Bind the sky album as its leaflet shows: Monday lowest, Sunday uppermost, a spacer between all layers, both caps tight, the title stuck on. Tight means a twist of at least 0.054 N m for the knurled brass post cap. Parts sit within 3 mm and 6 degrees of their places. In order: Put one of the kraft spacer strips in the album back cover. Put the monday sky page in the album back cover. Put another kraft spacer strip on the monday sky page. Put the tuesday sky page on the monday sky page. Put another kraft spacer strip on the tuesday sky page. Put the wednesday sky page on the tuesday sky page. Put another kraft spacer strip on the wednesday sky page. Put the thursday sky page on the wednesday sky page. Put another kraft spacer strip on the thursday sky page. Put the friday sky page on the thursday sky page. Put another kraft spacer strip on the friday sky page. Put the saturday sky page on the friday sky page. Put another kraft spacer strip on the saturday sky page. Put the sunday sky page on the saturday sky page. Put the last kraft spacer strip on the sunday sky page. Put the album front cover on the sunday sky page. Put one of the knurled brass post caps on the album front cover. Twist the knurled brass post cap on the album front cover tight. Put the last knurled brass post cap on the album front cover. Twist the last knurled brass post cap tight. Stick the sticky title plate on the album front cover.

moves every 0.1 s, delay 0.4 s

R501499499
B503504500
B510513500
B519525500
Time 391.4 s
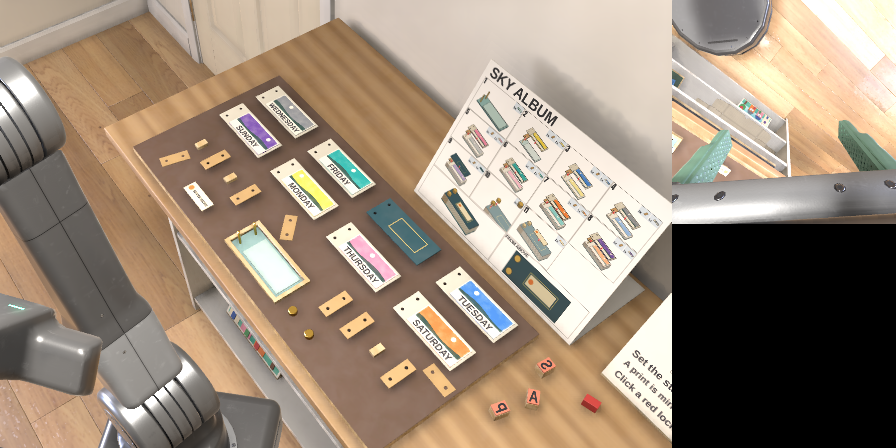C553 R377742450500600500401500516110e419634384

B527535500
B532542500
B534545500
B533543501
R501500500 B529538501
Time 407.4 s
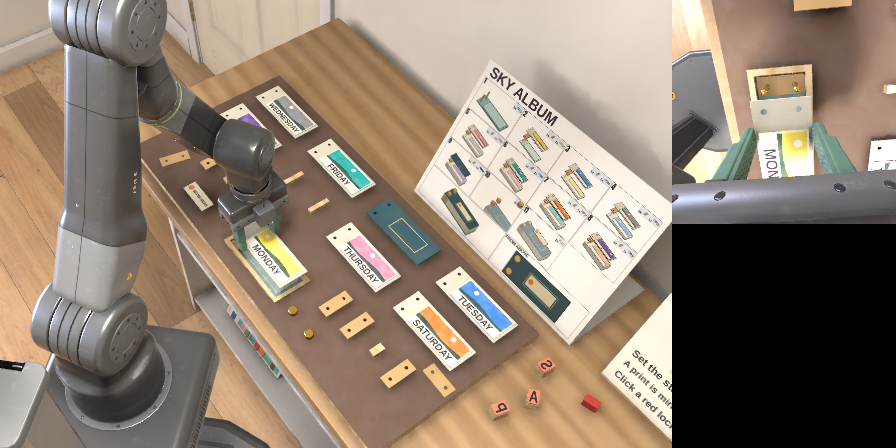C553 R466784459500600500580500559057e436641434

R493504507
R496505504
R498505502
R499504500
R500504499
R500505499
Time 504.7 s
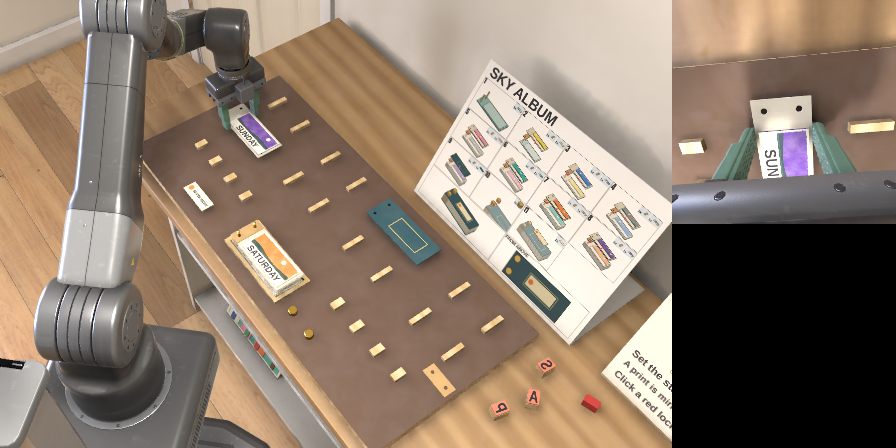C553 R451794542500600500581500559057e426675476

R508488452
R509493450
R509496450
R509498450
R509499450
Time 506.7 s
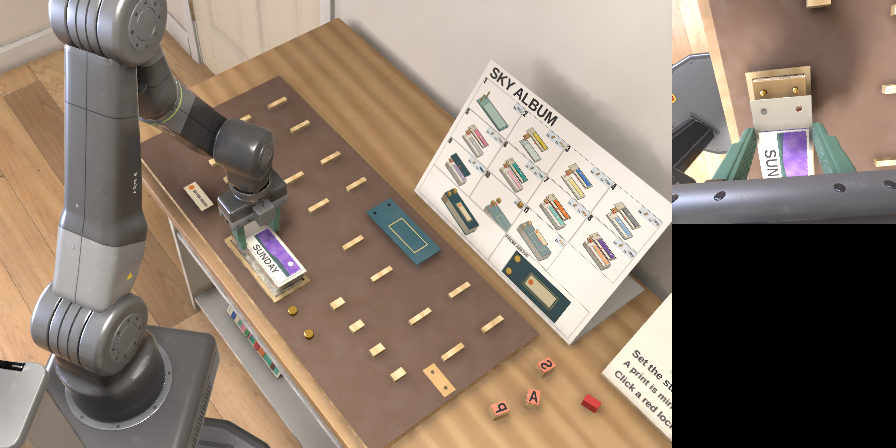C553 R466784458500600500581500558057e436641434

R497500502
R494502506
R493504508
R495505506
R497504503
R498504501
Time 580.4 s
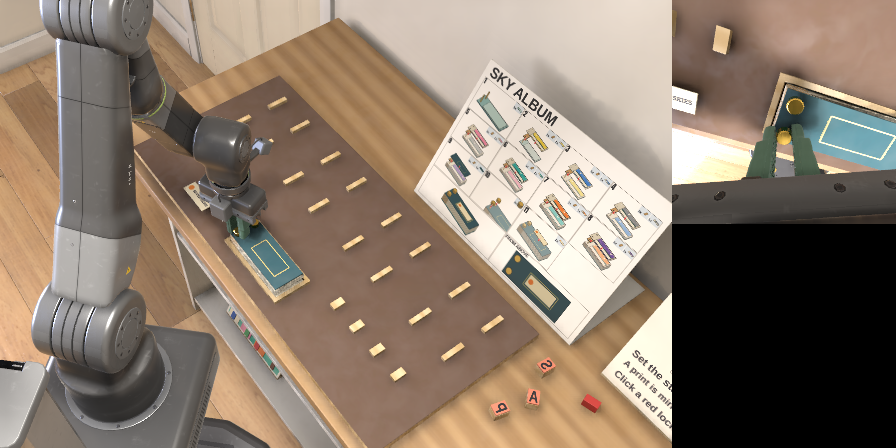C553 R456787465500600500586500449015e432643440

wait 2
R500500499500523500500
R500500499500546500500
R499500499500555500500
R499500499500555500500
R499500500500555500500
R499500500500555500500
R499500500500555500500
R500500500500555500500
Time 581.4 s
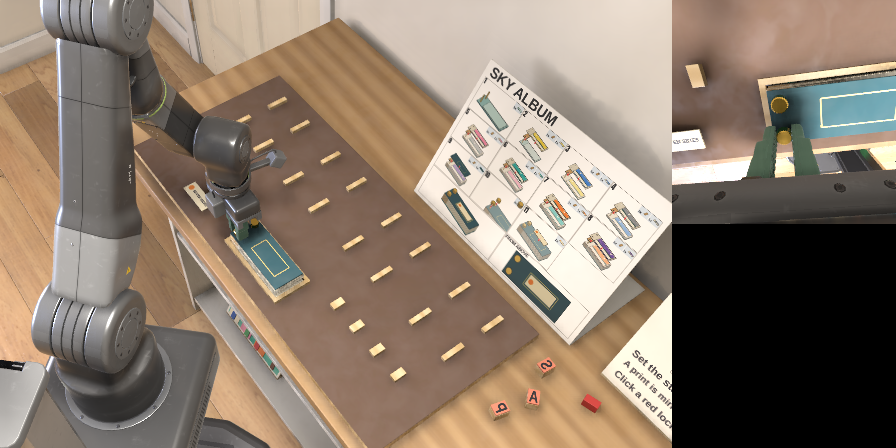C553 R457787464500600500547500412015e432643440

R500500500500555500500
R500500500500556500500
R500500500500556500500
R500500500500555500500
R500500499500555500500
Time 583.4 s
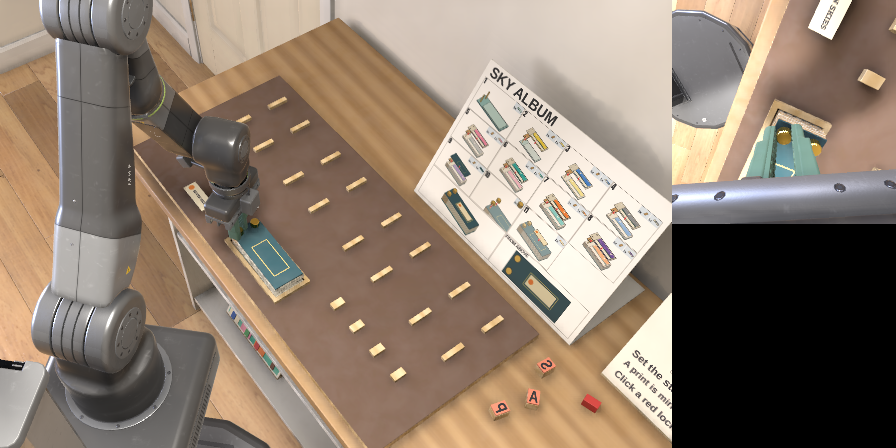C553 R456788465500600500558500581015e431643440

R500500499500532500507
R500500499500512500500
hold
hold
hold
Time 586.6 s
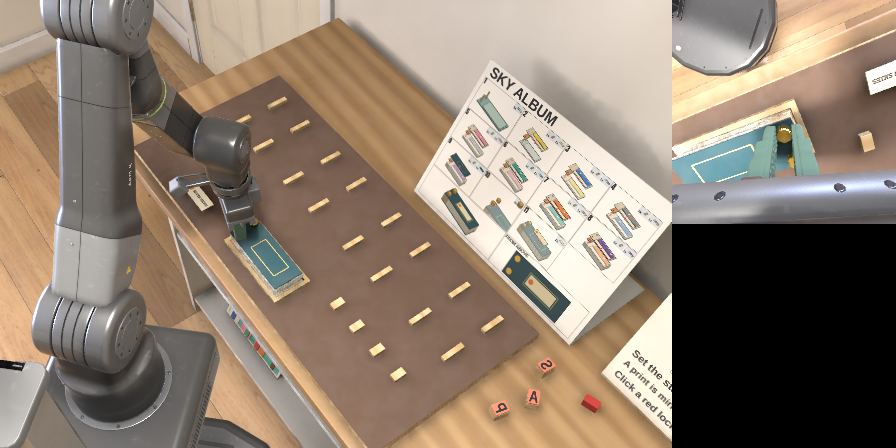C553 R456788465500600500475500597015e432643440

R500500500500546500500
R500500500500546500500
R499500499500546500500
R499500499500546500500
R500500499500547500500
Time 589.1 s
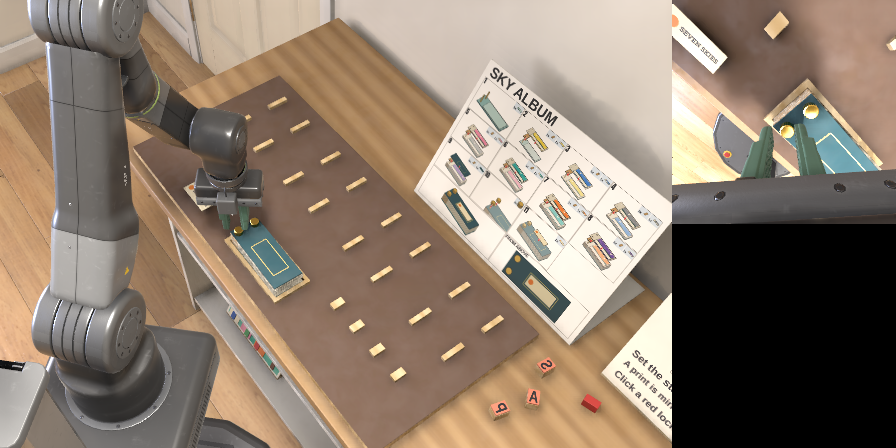C553 R454782467500600500600500500022e428641436

R473510532500475501500
R476512528501478501500
R484511519501484500500
R491509510501491500500
R496505504
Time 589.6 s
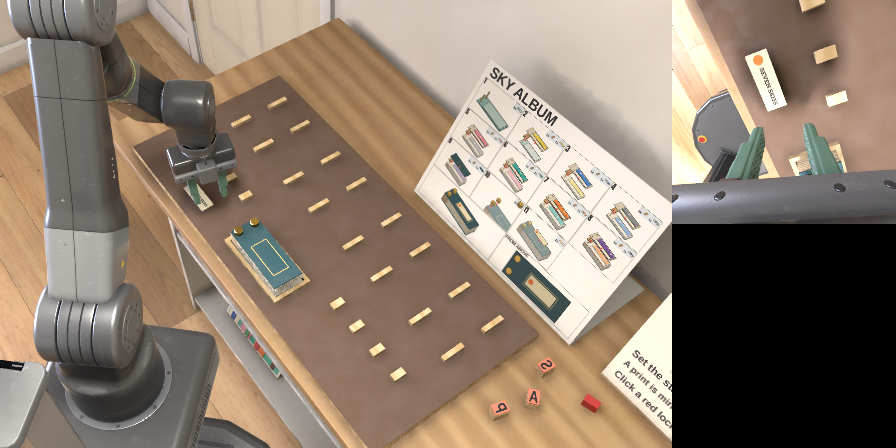C553 R440784485501600499589500545040e420645445

R499501500500499501500
R500499499
hold
hold
R500502499
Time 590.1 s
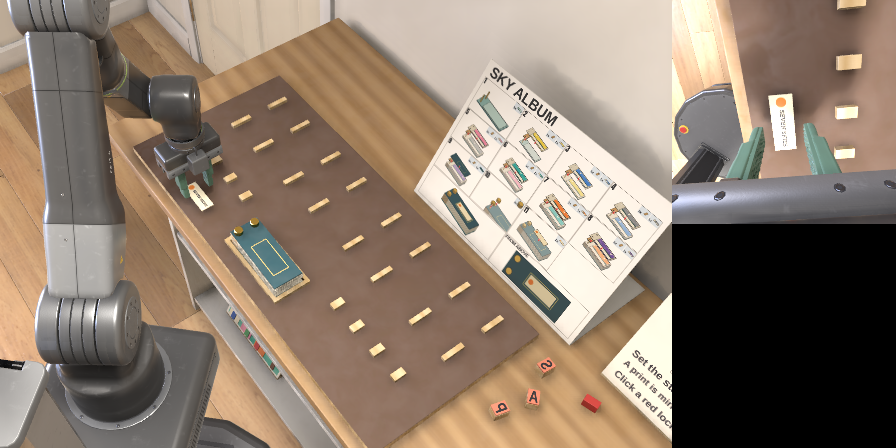C553 R435788491500600500581500559040e417648450

R500506499
R499510499
R499512499
R500511499
R500507499
R500503499
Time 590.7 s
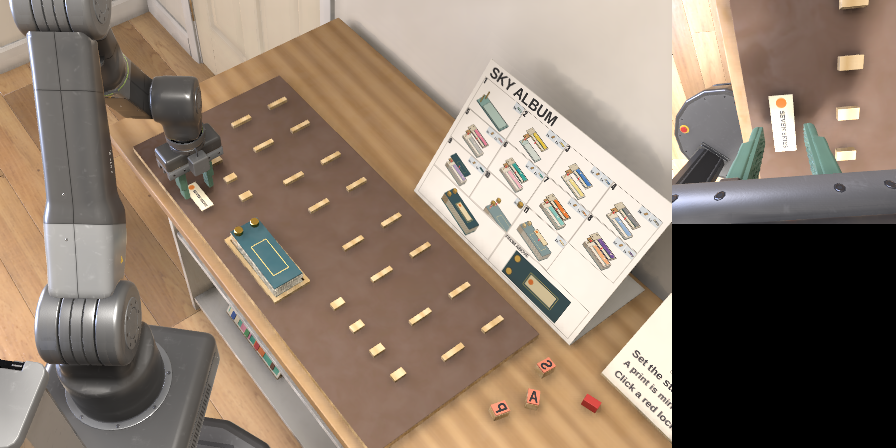C553 R435790491500600500581500559040e417649451

hold
hold
R500500499500500500482
hold
R500499499
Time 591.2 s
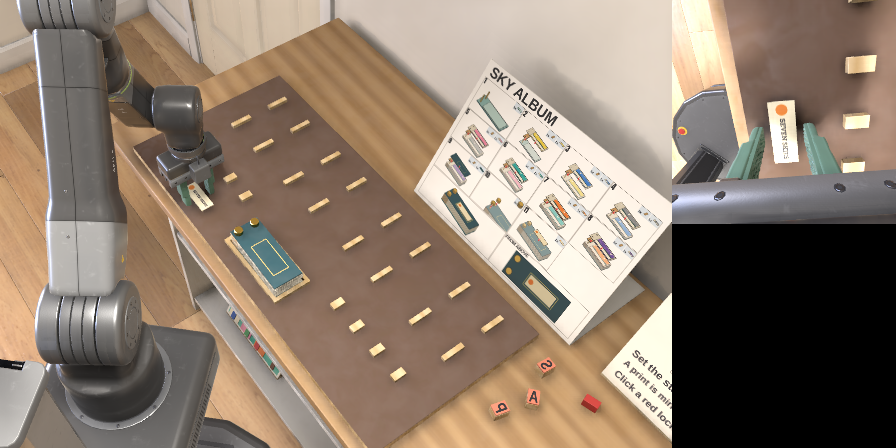C553 R434794491500600500581500559040e417652455

hold
hold
R500499499500500500494
R500498499
R500491499
R502483497
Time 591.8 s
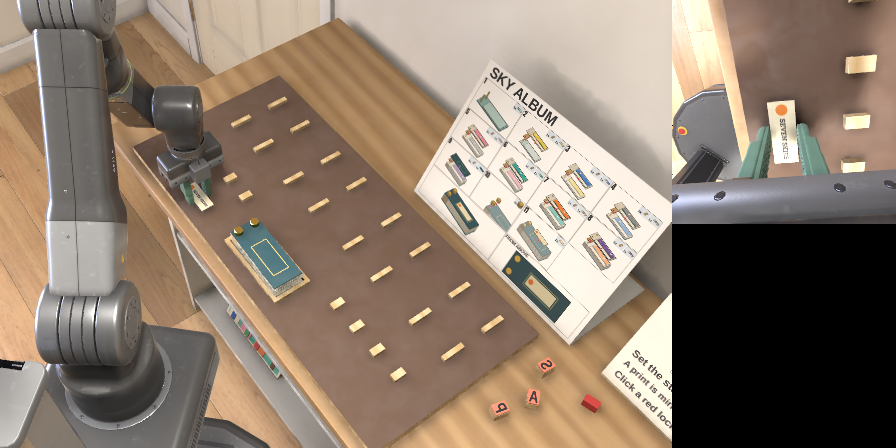C553 R434794491500600500581500559025e417652455

R507477491
R514474484
R523479473
R531486466
R535494462
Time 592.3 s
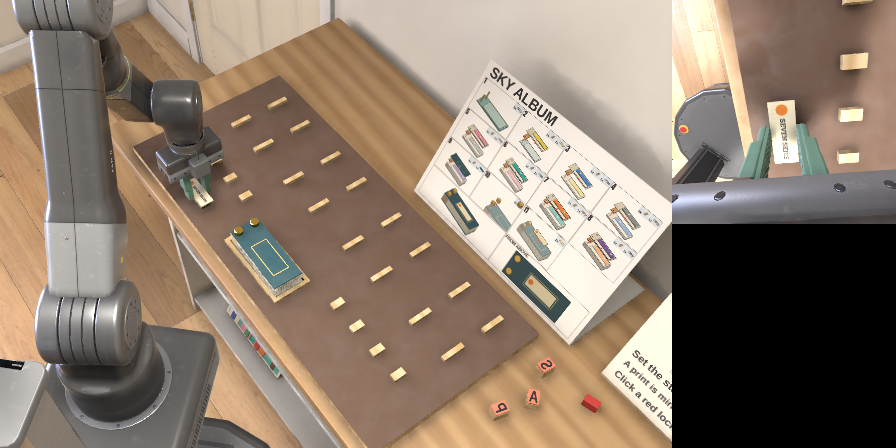C553 R435790490500600500581500559025e417650452

R536499460500501499500
R536502460
R536503461
R534505462
R531505465
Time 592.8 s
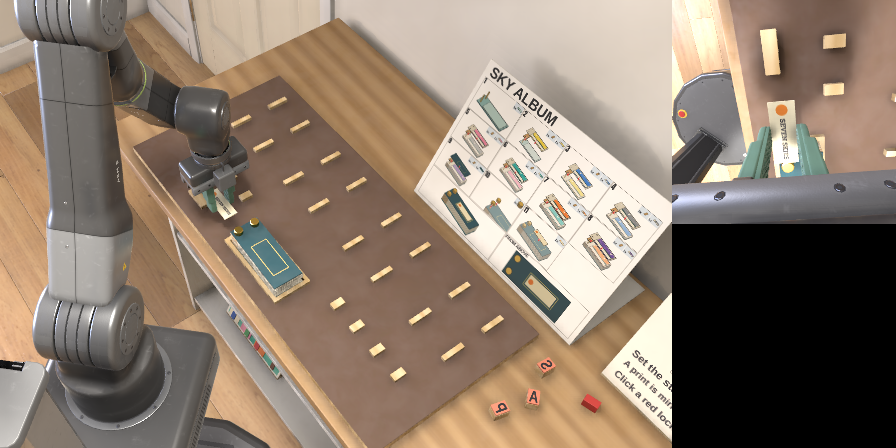C553 R452782472500600500581500559025e427641437

R524504473
R516503482
R507502491
hold
hold
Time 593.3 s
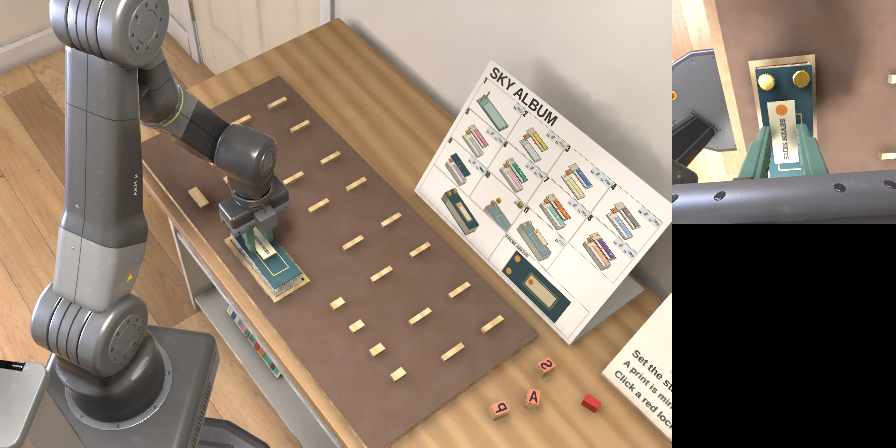C553 R469784453500600500581500558025e439641432

hold
hold
R500502500
R500506500500501500500
R500507500
R500506500
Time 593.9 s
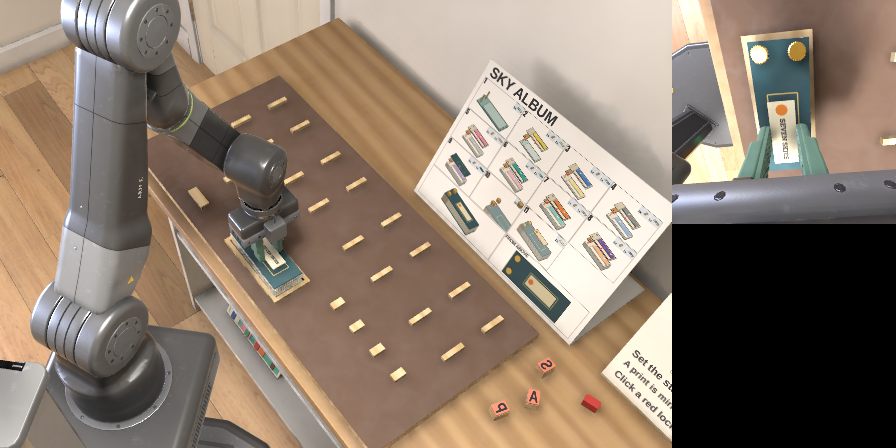C553 R471785451500600500581500558025e440641431

R500505500
R499503500
R499501500
R499500499
hold
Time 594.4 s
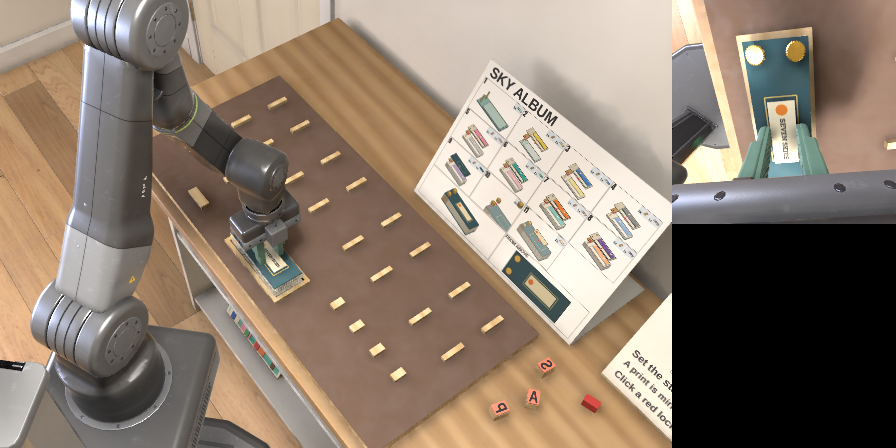C553 R471788451500600500582500558025e442643435

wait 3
R500500500500500500510
hold
hold
R499499499
hold
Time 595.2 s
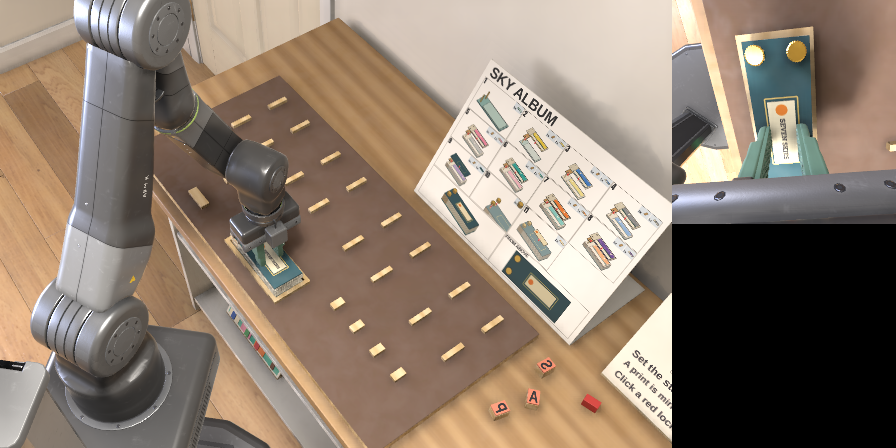C553 R471788451500600500582500558025e442643435

R499497499
R499495499
R500495499
hold
hold
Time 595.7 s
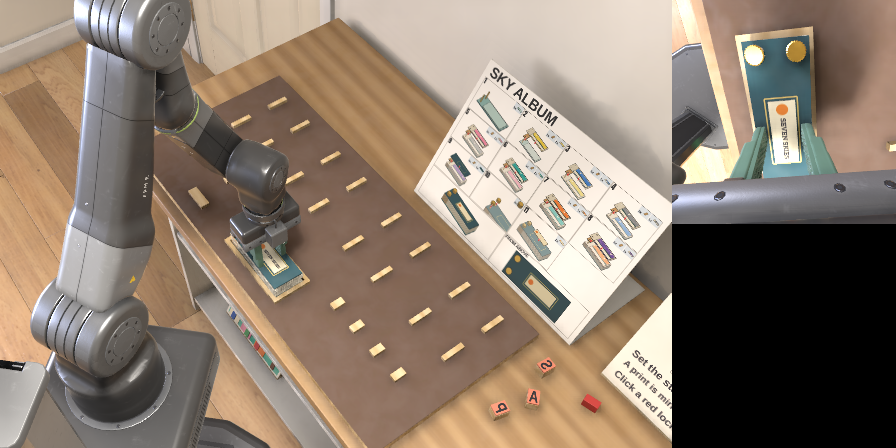C553 R471788451500600500582500558035e442643435

R499500500500500500472
hold
hold
hold
hold
hold
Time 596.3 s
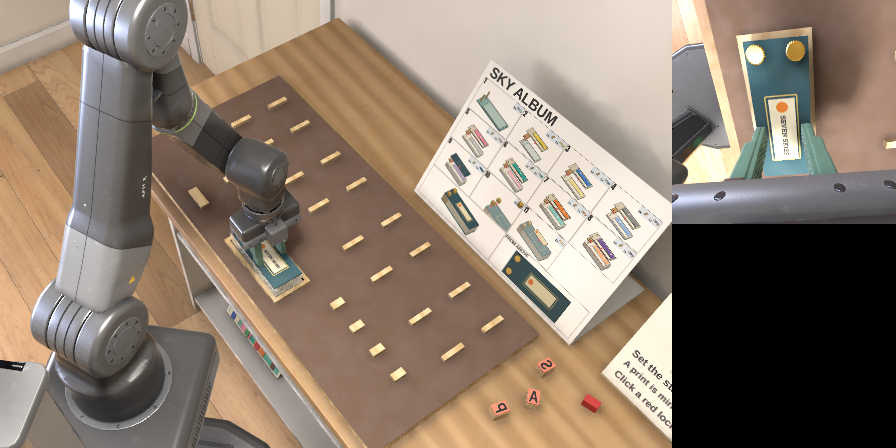C553 R471787451500600500582500558035e442642433

hold
R499501499
R499503499
R500504500
R500504500
R500505500
R500506500
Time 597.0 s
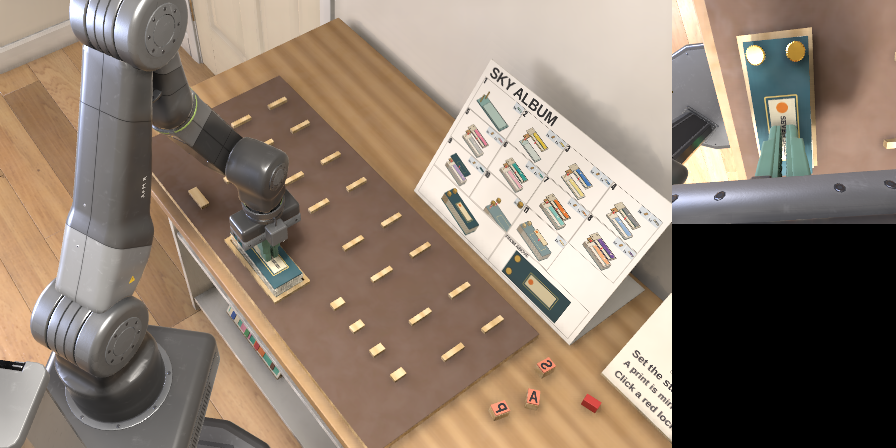C553 R471787451500600500582500558004e442642434

hold
hold
hold
hold
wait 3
R500498500500500500507
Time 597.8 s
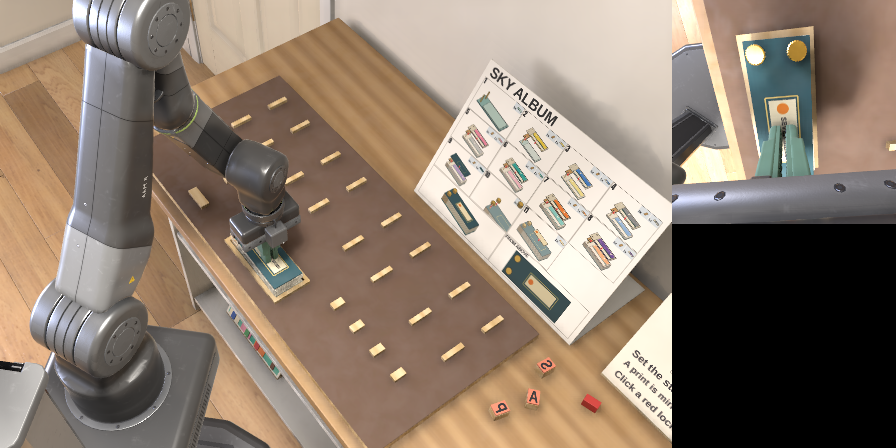C553 R471788451500600500582500558004e442643435

R500487500500500500540
R499468500500500500540
R499454499500500500540
R499449499500500500540
R500451499500500500540
R500462500500500500540
R500475500500500500530
R499489500
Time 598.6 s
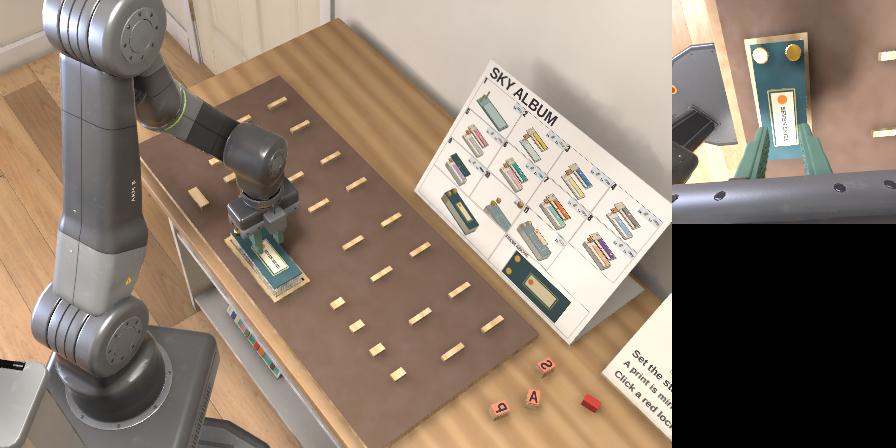C553 R471776451500600500582500558041e436637423

R499497500
hold
hold
hold
hold
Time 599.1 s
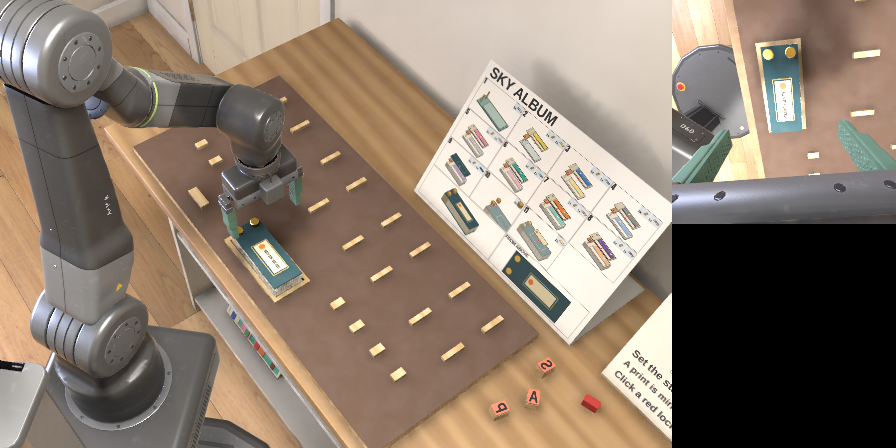C553 R471759451500600500582500558110e427631408

R500499500
hold
hold
hold
hold
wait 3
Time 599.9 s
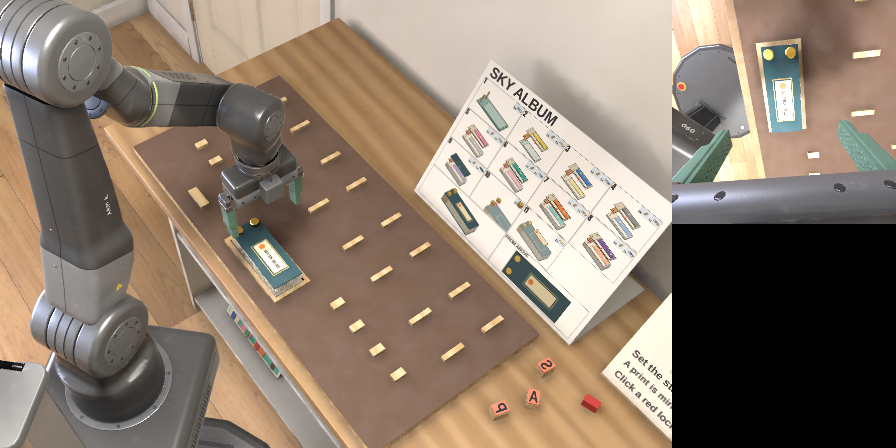C553 R471759451500600500582500558110e427631408

hold
hold
hold
hold
hold
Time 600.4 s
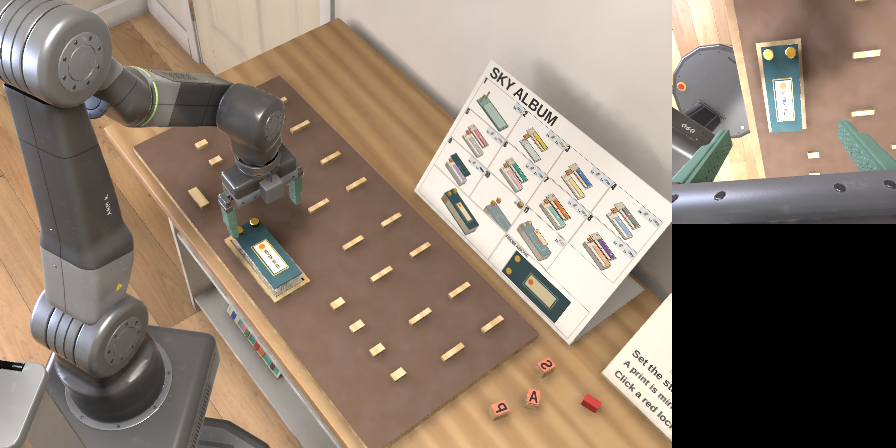C553 R471759451500600500582500558110e427631408

done
